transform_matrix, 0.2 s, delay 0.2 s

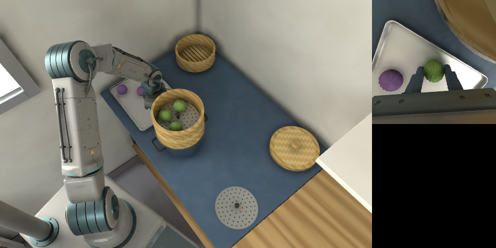R 515 190 22, 1 0 -100, -94 -33 0, 40. Camera 67 -350 1042, 38 34 -86, 59 -81 -5
matrix: 0.330 -0.944 0.005 0.515 -0.944 -0.330 -0.003 0.190 0.004 -0.004 -1.000 0.022; gripper: 0.040

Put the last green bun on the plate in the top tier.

matrix: 0.331 -0.944 0.007 0.515 -0.944 -0.331 -0.002 0.190 0.004 -0.005 -1.000 0.040; gripper: 0.038
